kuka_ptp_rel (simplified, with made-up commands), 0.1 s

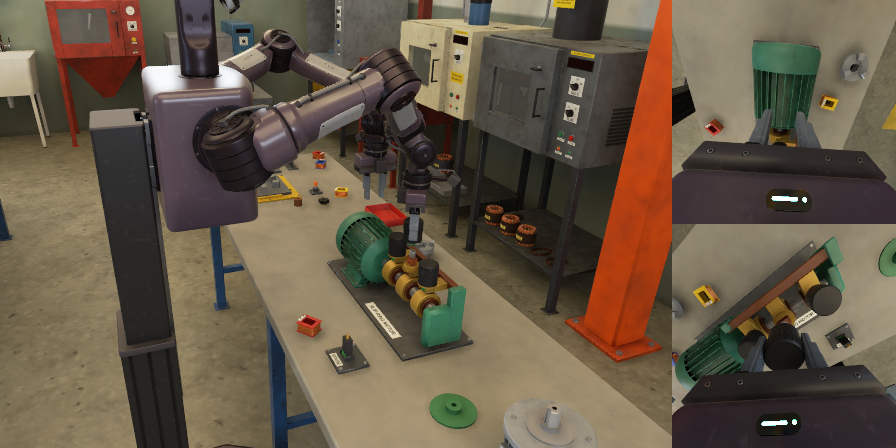R joints 111 -4 -134 73 -51 32 -159, 545 3 258, 0 0 -100, -51 -86 0, 47. L joints 110 36 -127 86 -66 18 48, 548 242 269, 1 0 -100, 100 -1 1, 34. Torso joints 856. Base. Camera -99 -1091 850, 34 84 -42, 93 -36 1

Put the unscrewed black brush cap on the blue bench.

R: PTP_REL {A1 0.41, A2 0.07, A3 0.16, A4 0.13, A5 -0.21, A6 0.29, A7 -0.04}
R: GRIP(37.3)
